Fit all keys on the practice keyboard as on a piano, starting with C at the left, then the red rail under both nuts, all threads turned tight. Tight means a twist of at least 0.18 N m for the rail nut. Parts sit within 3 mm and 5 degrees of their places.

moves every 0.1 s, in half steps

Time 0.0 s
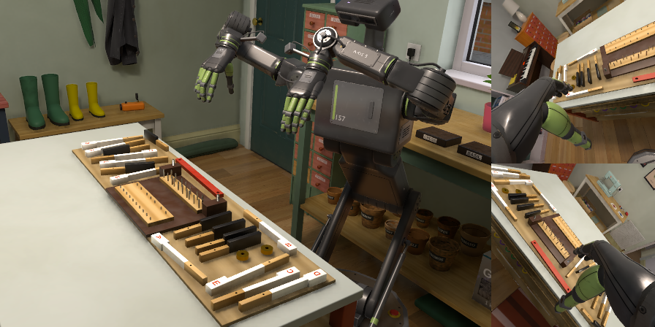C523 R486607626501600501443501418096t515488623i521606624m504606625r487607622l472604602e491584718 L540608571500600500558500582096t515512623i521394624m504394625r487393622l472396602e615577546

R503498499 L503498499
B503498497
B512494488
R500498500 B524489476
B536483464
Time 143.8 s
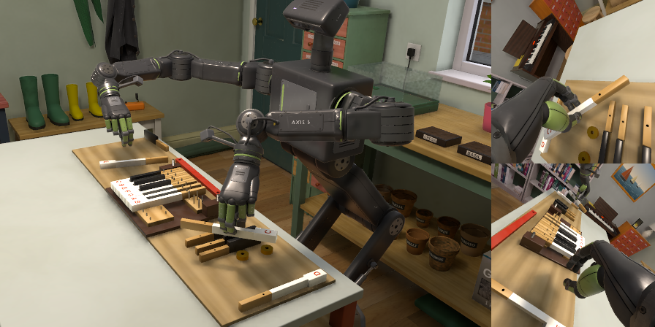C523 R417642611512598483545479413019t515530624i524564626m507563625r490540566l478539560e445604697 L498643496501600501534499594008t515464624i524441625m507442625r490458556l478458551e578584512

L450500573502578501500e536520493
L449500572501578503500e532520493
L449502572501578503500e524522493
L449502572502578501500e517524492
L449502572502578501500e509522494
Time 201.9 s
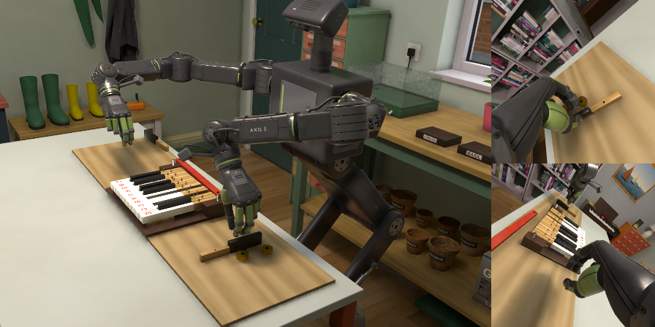C523 R417641612511598483546480414019t515530624i524563625m507564625r490540566l478539559e445606698 L502653509501600501446500584016t515468624i524438625m506438625r490460566l478461560e556586517

hold
L498500503
hold
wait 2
R512502479502498501500
R526502452503498502500t500505500i500496500m500495500
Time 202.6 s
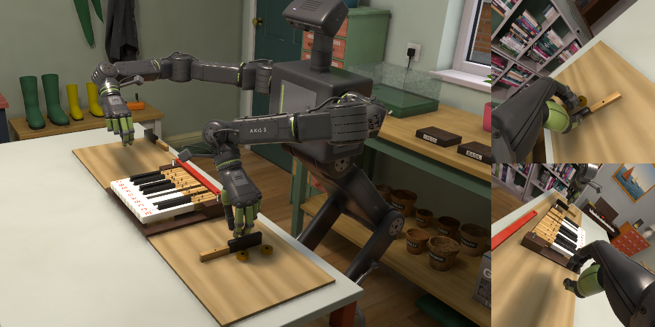C523 R418641611511598483546480414019t515530624i524563625m507564625r490540566l478539559e445606697 L502653510500600501445500584016t515468624i524438625m506438625r490460566l478461560e556586517

R543502420505496506500
R554502399509496508500t500505500i500496500m500495500e488472412
R563500390510494507500t500505500i500496500m500494500e492466398 Le530500489
R563500390510494507500t499505500i500496500m500495500e498468382
R561500389507494507500t499505500i500496500m500494500e507470376
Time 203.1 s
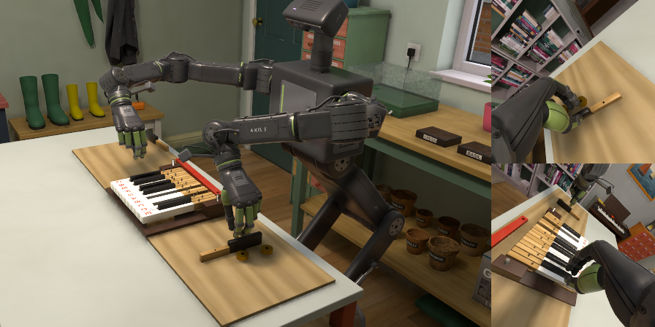C523 R432641584506600492551490415004t515537625i524557625m507555626r490540566l478539559e443602679 L502653509500600501445500584016t515468624i524438625m506438625r490460566l478461560e555586517

R562502392507496507500t500505500i500495500m500495500e515472368
R557506399507496507500t500504500i500495500e525478367
R551514411508496506500t500502499i500499500m500498499e535482371
R533528445505498503500t501507498i499498499m499496498r500500499l501500499
R517534475t501512496i499496498m499494497r500500497l501500497
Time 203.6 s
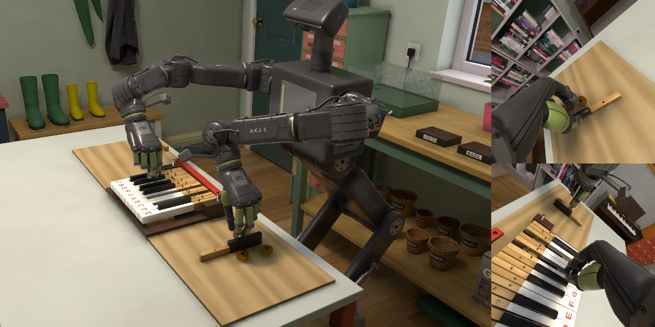C523 R445643560501600499555499416000t515541625i524553625m507551626r490540566l478539559e447599655 L502654509500600501445500584016t515468624i524438625m506438625r490460566l478461560e555586517

R504524498
R501510503t500504499i500499500m500497499r500500497l501500497
Rr500500497l500500498
Rr500501498l500501498
hold
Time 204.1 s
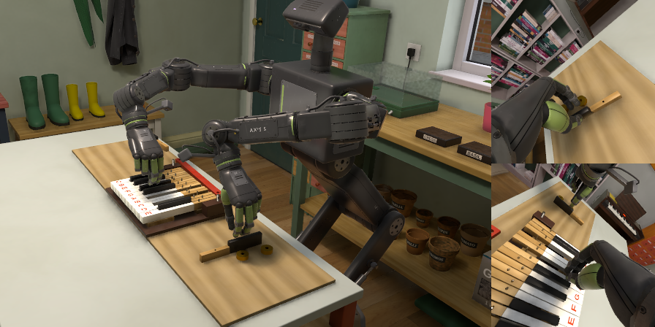C523 R446647558500600499555499416000t515543624i524552625m506551626r490540561l479540555e447601654 L502653510500600501445500584016t515468624i524438625m506438625r490460566l478461560e555586517

Rr500501499
hold
hold
R501502506
R503502507
hold
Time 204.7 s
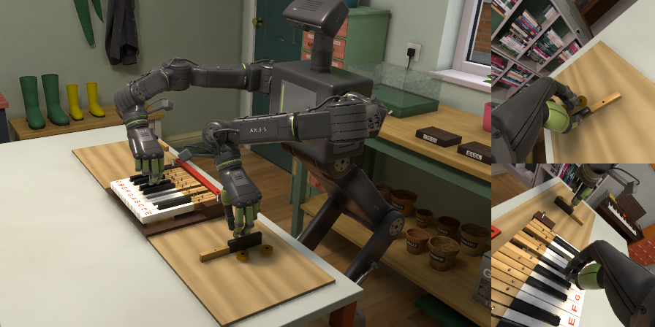C523 R446647559500600499555499416000t515543625i524552625m506551626r490541560l479541555e447601654 L502654509500600501445500584016t515468624i524438625m506438625r490460566l478461560e555586517

R499500504
Rl500500501
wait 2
Rt500504498m499498498
hold
Rm500498499
R501512503
R499524502t500504499m500497499l501500500
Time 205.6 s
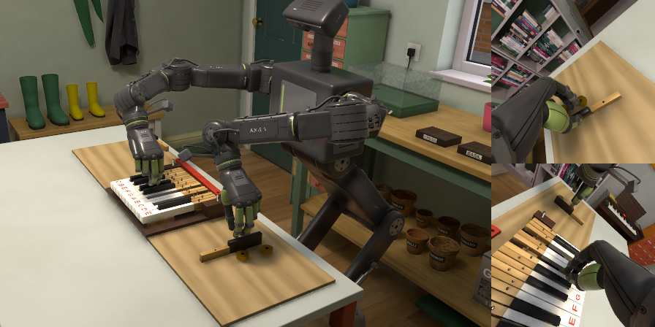C523 R446648558500600499555499416000t515543624i524552625m506551625r490541560l478541555e447601654 L502654510500600501445500584016t515468624i524438625m506438625r490460566l478461560e555586517

R499526502501500498500
R501518503
R499510504500500500500
R498504506
R499502504
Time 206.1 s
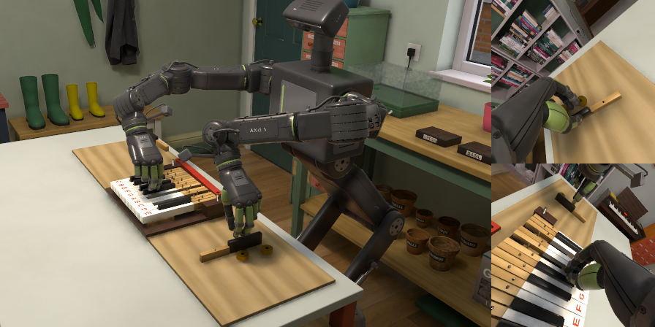C523 R446652558501600500555499416000t515543624i524552625m506551625r490541560l479541555e447603654 L502654510500600501445500584016t515468624i524438625m506438625r490460566l478461560e555586517

R502504501
hold
R502504504t500505498i499498499
R501506506t501511496i499496498m500494497l500500499
R499506504t502514494i498494497m500493496r500501498l500500498
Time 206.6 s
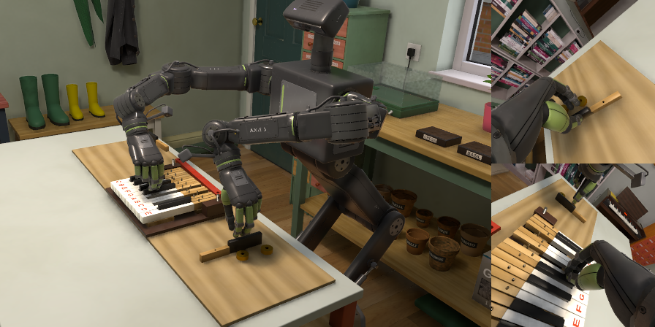C523 R446652558501600500555499416000t515544624i524552625m506551625r490541560l479541555e447603654 L502654509500600501445500584016t515468624i524438625m506438625r490460566l478461560e555586517

Rt501510496i499496498m499495497r500501497
Rt501505498i499499500m499497499l500501498
Rt500502499i500499500m499499500r499501498l500501498
Rt501503499r499500501l501500500
Rt501509497i499496499m500496498l500499501
Rt502513495i498494497m499494496r500500501l500499500
R499504504r500501499l500500499
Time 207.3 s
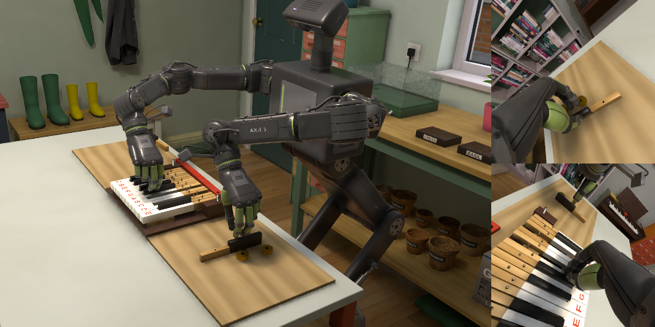C523 R446652558501600500555499416000t515545623i523552625m505550625r490542559l478541553e447603654 L502654510500600501445500584016t515468624i524438625m506438625r490460566l478461560e555586517

R500482507t501510496i499495498m500495498r500501498l500501498
R495456514t501503499i500498500m501499500
R476448546497502498500t501500499i500501500m501501500r500499500l501500500e500466510
R455460588492504494500t500492500i500505500m500507500r500498503l501498503e488476553
R438478615490506493500t500487500i501509500m500511500r500498507l500499505
